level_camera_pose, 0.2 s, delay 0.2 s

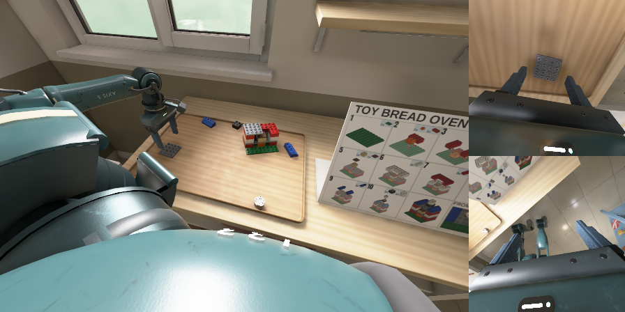R 438 166 33, 0 100 0, 77 0 -64, 110. L -243 421 473, 0 100 -1, -37 -1 -93, 77. Base. Head 40 48. Camera 496, 0 74 67, 100 0 0
R609542258500600500577500436110 L439605368500600499463499407077 B500500500 E500500

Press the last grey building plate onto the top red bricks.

R610542258 L438610368500600499462499407077
